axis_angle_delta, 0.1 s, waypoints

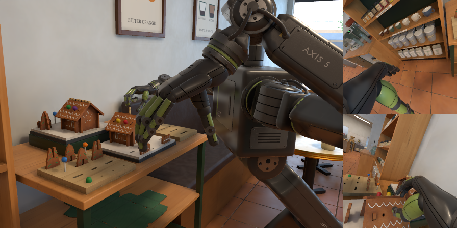R 371 -447 970, 37 49 -79, 82 22 52, 31, tips 15 24 125, 24 70 126, 7 70 125, -10 40 66, -22 39 60. L 304 398 1086, 0 0 -100, -100 0 0, 96, tips 15 12 123, 21 -106 124, 4 -106 125, -13 -107 122, -28 -104 102. Base. Camera 382 860 1236, -13 -97 -22, -99 13 2

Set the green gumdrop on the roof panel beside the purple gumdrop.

right position: 2.4 8.4 1.1; rotation: -0.77 0.63 -0.04 10.5; gripper: 3.1; thumb: 0.0 0.0 0.0; index: 0.0 0.0 0.0; middle: 0.0 0.0 0.0; ring: 0.0 0.1 -0.1; little: 0.1 0.0 -0.1
left position: 0.0 0.1 0.0; rotation: -0.69 0.68 -0.26 0.1
base: 0.0 0.0 0.0
